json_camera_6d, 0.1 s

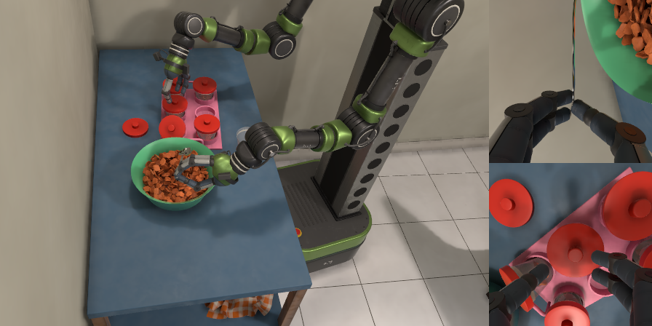R -231 -230 1430, -14 66 74, 44 -62 65, 49, tips 0 -34 146, 12 32 147, -12 32 147. L -168 30 1130, -99 10 1, 10 89 45, 0, tips 0 9 144, 12 -5 146, -12 -6 146. Base. Camera 1839, 11 -66 -75
{"right": {"position": [-0.231, -0.230, 1.430], "rotation": [-0.887, -0.413, 0.204, 0.439, -0.625, 0.646], "gripper": 0.049, "thumb": [0.000, -0.034, 0.146], "index": [0.012, 0.032, 0.147], "middle": [-0.012, 0.032, 0.147]}, "left": {"position": [-0.168, 0.030, 1.130], "rotation": [-0.033, -0.450, 0.892, 0.096, 0.887, 0.451], "gripper": 0.000, "thumb": [0.000, 0.009, 0.144], "index": [0.012, -0.005, 0.146], "middle": [-0.012, -0.006, 0.146]}, "base": [0.000, 0.000, 0.000]}

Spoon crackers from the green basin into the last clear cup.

{"right": {"position": [-0.198, -0.235, 1.410], "rotation": [-0.946, -0.320, -0.057, 0.181, -0.664, 0.725], "gripper": 0.093, "thumb": [0.000, -0.057, 0.146], "index": [0.012, 0.056, 0.147], "middle": [-0.012, 0.057, 0.147]}, "left": {"position": [-0.168, 0.029, 1.130], "rotation": [-0.033, -0.451, 0.892, 0.097, 0.887, 0.452], "gripper": 0.000, "thumb": [0.000, -0.017, 0.128], "index": [0.012, 0.016, 0.134], "middle": [-0.012, 0.018, 0.132]}, "base": [0.000, 0.000, 0.000]}
